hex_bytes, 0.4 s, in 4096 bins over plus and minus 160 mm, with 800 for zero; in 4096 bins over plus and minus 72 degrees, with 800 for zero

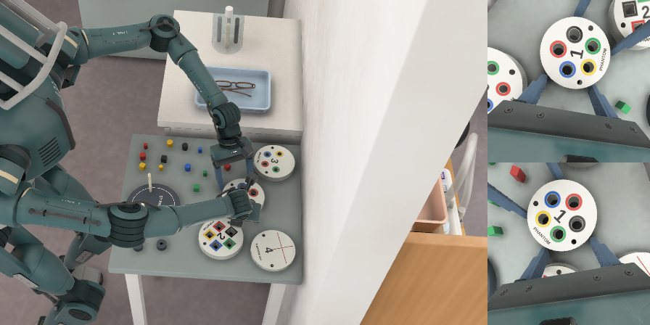R 91 1510 944, 8 90 42, 99 -1 -17, 80. L 78 1510 1058, 17 91 -39, -92 1 -38, 80. Base. Camera 2347, 5 80 60, 100 -7 0

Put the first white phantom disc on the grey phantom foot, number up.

8687E380380080080045D86481880480080080045D800800800
